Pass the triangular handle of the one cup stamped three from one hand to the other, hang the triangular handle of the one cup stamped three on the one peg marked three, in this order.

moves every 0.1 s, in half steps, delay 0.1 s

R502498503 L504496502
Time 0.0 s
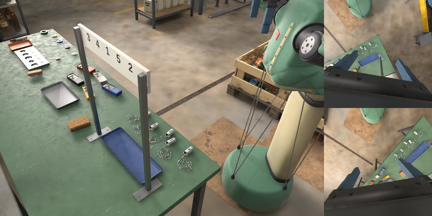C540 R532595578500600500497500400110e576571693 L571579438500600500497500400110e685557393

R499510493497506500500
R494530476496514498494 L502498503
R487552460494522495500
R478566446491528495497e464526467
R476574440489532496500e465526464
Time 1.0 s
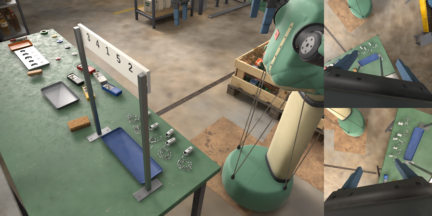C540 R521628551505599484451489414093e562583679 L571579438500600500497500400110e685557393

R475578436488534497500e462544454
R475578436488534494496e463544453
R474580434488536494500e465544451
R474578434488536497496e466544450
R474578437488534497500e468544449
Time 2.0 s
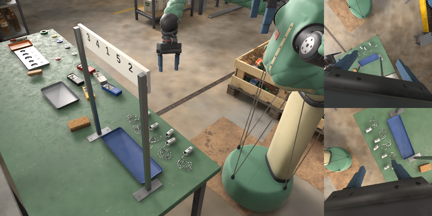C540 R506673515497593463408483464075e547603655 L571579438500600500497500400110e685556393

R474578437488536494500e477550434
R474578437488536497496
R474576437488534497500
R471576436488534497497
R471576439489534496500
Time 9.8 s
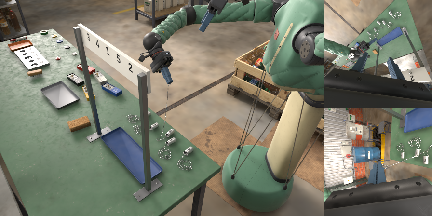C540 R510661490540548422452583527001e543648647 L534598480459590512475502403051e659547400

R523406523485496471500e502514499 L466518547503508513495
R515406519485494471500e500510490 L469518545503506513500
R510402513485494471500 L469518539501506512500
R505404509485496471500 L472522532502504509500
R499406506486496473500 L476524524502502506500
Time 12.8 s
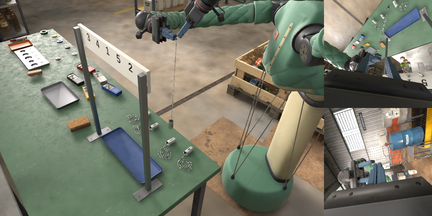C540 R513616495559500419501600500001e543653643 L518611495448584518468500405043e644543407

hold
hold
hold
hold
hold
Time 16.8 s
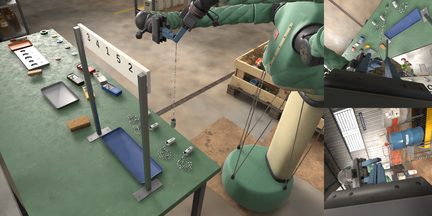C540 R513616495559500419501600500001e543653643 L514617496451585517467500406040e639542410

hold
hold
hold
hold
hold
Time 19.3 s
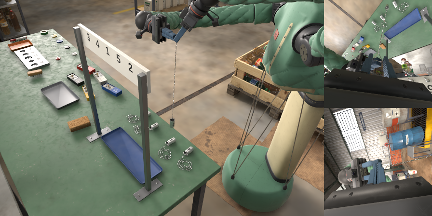C540 R513616495559500419501600500001e543653643 L514617496451585517467500406029e639542410

hold
hold
hold
hold
hold
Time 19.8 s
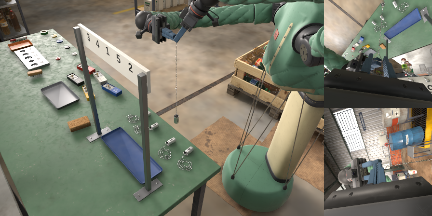C540 R513616495559500419501600500001e543653643 L514617496451585517467500406029e639542410

hold
hold
hold
hold
hold
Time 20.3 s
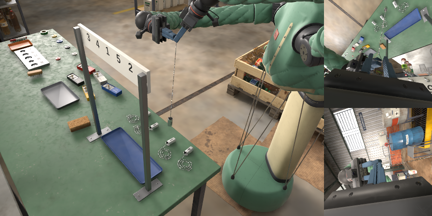C540 R513616495559500419501600500001e543653643 L514617496451585517467500406029e639542410

hold
hold
hold
hold
hold
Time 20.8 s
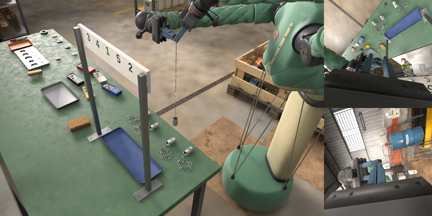C540 R513616495559500419501600500001e543653643 L514617496451585517467500406029e639542410

hold
hold
hold
hold
hold
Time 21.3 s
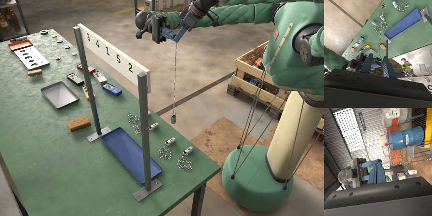C540 R513616495559500419501600500001e543653643 L514617496451585517467500406029e639542410

hold
hold
R504496502500500500511
hold
hold
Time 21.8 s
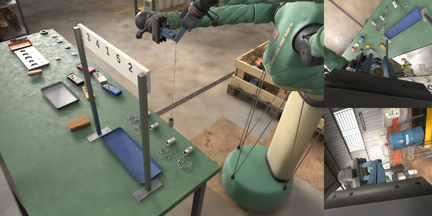C540 R513616495559500419501600500004e543653643 L514617496451585517467500406029e639542410

hold
hold
hold
R501496507500500500506
R487498525
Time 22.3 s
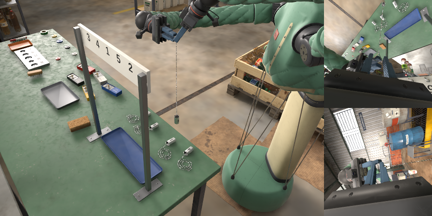C540 R513616495559500419501600500018e543653643 L514617496451585517467500406029e639542410

R470498549500500500537
R460496569 L500496503500496500500
R459496580 L495496504500490500500
R475498588 L491496505500486500500e469496516
R491498593 L485494504498480501500e460506511
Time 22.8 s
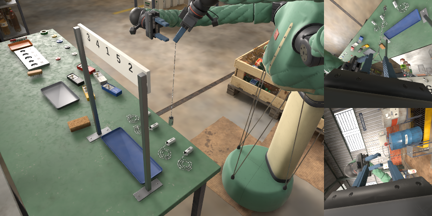C540 R503616511559500419501600500055e545654654 L513617496450586515471500404029e637540412

R501496580 L477494500500478503500e452512510
R504496560 L470494501500478503500e446512512
R506496534 L462496499500478500500e435514515
R503498513 L454496500500478500500e431516518
L446494499500478503500e425524518
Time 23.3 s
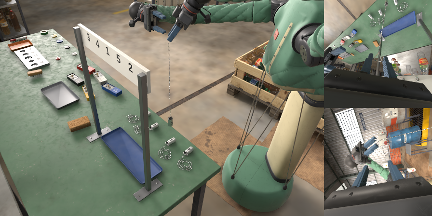C540 R503616527559500419501600500055e548655663 L506617496448585505489500401029e630542413

L439494499500478503500e415534515
R504496502 L434494500498478501500e411540516
L428494502498478501500e409540523
R505496504 L423492502500478503500e409538530
L419490500500478503500e409538536
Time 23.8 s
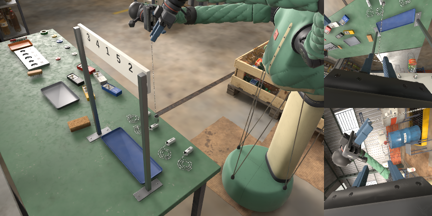C540 R502616527559500419501600500055e548655664 L487616495448585494511499401029e611550416

L419492500500478503500e407544537
L426494499501478502500e416536542
L433494499500478503500e428516554
L443492501500478503500e435506560
L451492502498478501500e436516555
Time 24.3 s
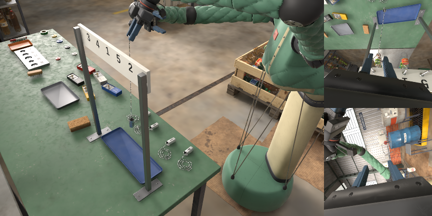C540 R502616527559500419501600500055e548655664 L465616494450585483532500405029e593557425

L454492503498478501500e433532547
L461494502500478503500e442528545
L467496500500478503500e448516550
L476494501498478501500e449524542
L484494502498478501500e445542530
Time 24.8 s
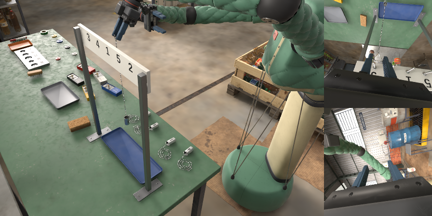C540 R502616527559500419501600500055e548655664 L452615494454584473551500414029e583559435

L491496502498482501500e452546522
L496496501500486500500e459540519
hold
hold
hold
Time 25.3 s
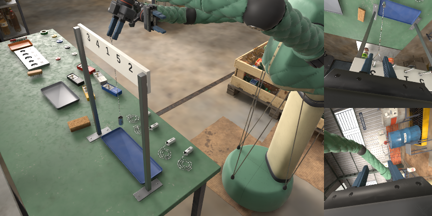C540 R502616527559500419501600500055e548655664 L449615494458584466563500422029e576565437

hold
hold
hold
hold
hold
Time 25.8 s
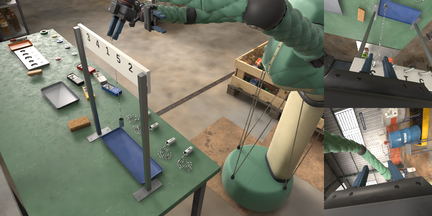C540 R503616527559500419501600500055e548655664 L449615494458584466563500422029e576565437

hold
hold
hold
hold
hold
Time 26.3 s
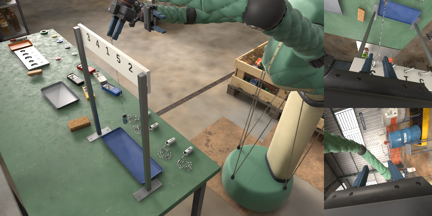C540 R503616527559500419501600500055e548655664 L449615494458584466563500422029e576565437

hold
hold
hold
hold
hold
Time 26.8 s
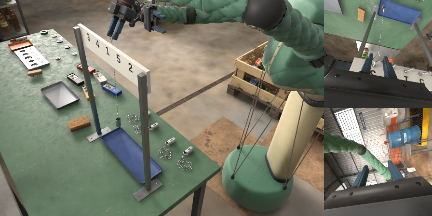C540 R503616527559500419501600500055e548655664 L449615494458584466563500422029e576565437

hold
hold
hold
hold
hold
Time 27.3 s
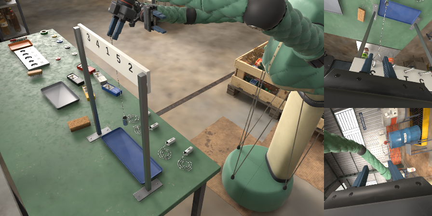C540 R503616527559500419501600500055e548655664 L449615494458584466563500422029e576565437

hold
hold
hold
hold
hold
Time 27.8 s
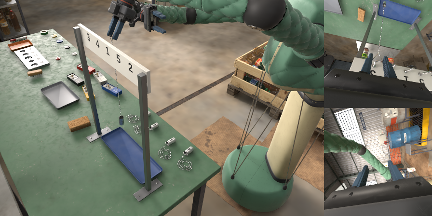C540 R503616527559500419501600500055e548655664 L449615494458584466563500422029e576565437

hold
hold
hold
hold
hold
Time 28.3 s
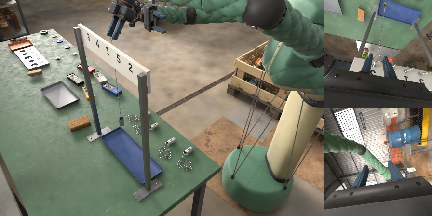C540 R503616527559500419501600500055e548655664 L449615494458584466563500422029e576565437

hold
hold
hold
hold
hold
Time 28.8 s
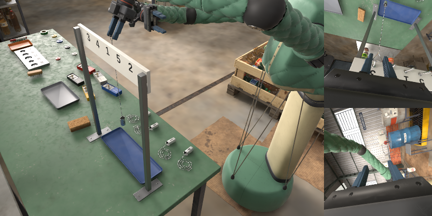C540 R503616527559500419501600500055e548655664 L449615494458584466563500422029e576565437

hold
hold
hold
hold
hold
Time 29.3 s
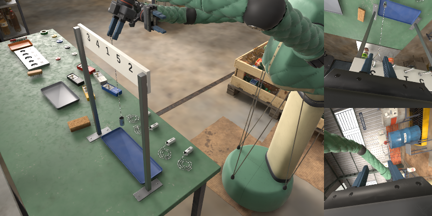C540 R503616527559500419501600500055e548655664 L449615494458584466563500422029e576565437

L496498498
L487500493e471528518
L483500491e468534517
L483498488e469530516
L483496488e471526518
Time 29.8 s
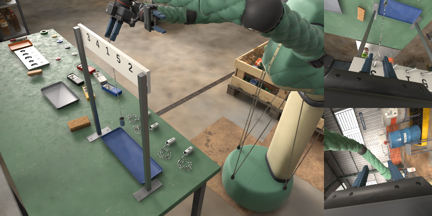C540 R503616527559500419501600500055e548655664 L446615492458584466563500422029e574568437

L486496488e474524518
L487496490e472526519
L486496488e472526519
L486498488e472528519
L487500490e472528519
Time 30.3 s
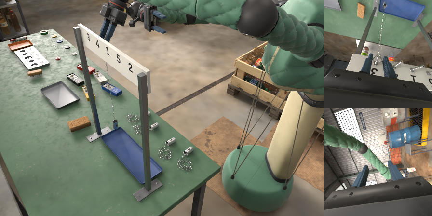C540 R503616527559500419501600500055e548655664 L441615488458584466563500422029e572571437

L492498493
L500496500498500501500
hold
hold
hold
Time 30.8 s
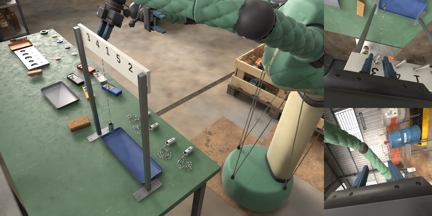C540 R503616527559500419501600500055e548655664 L439616486458584465563499422029e571573437

hold
hold
hold
hold
hold
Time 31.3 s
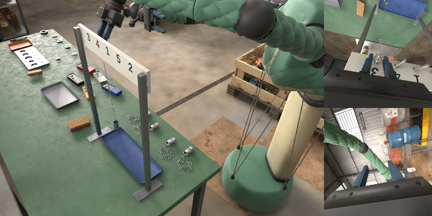C540 R503616527559500419501600500055e548655664 L439616486458584465563499422029e571573437

hold
hold
hold
hold
hold
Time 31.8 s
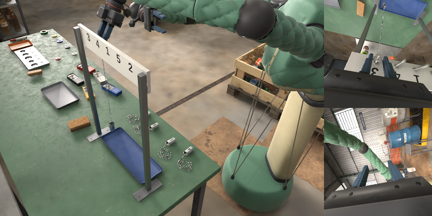C540 R503616527559500419501600500055e548655664 L439616487458584465563499422029e571573437

hold
hold
hold
hold
hold
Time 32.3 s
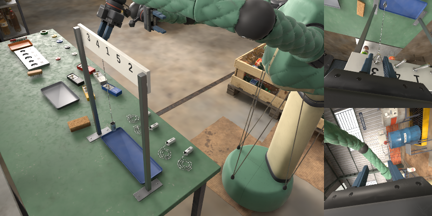C540 R503616527559500419501600500055e548655664 L439616486458584465563499422029e571573437

hold
hold
hold
hold
hold
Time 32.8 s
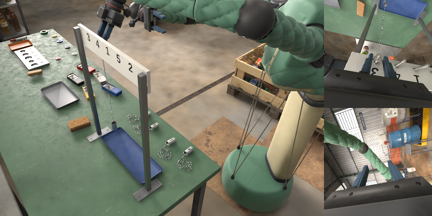C540 R503616527559500419501600500055e548655664 L439616487458584465563499422029e571573437

hold
hold
hold
hold
L504496502500500500515
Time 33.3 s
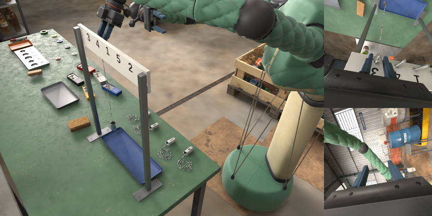C540 R503616527559500419501600500055e548655664 L439616487458584465563499422029e571573437

hold
hold
hold
L509488508
L517474515
